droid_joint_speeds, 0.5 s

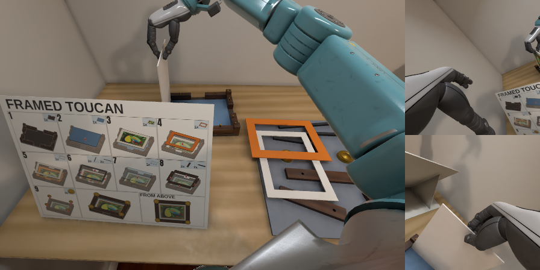R joints 108 28 -74 45 121 -76 -52, 673 -165 245, 5 22 -97, 34 91 23, 0, tips 15 41 123, 23 55 124, 6 53 125. L joints 22 139 51 116 117 -72 59, 387 190 483, 31 0 -95, -95 0 -31, 96, tips 15 12 123, 21 -106 124, 4 -106 125. Torso joints 208. Base. Head -28 49. Camera 180 -37 458, 58 -31 -75, -47 -88 0

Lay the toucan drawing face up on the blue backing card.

[-0.02, 0.26, -0.07, 0.28, 0.11, 0.09, 0.01, 1.00, 0.003, -0.044, 0.020, 0.003, 0.018, 0.007, 0.002, 0.021, 0.010, 0.00, 0.00, 0.00, 0.00, 0.00, 0.00, 0.00, 0.00, 0.000, 0.000, 0.000, 0.000, 0.000, 0.000, 0.000, 0.000, 0.000, 0.001, 0.000, 0.000, 0.000, 0.00, 0.00]
